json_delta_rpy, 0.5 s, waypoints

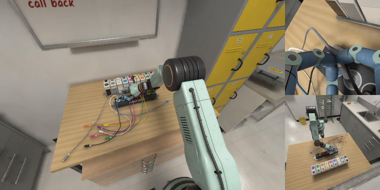R 645 137 96, 43 76 -49, 7 -57 -82, 2, tips 0 -2 133, 11 7 133, -10 5 132. Base. Camera 49 184 647, 68 -23 -70, -32 -95 0

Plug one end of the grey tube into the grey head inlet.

{"arm": {"position": {"x": 0.7, "y": -0.2, "z": -7.8}, "grip": 0.00, "thumb": {"thumb_x": 0.0, "thumb_y": 2.7, "thumb_z": -1.7}, "index": {"index_x": -3.8, "index_y": -3.0, "index_z": -2.7}, "middle": {"middle_x": 3.0, "middle_y": -1.1, "middle_z": -1.6}}}
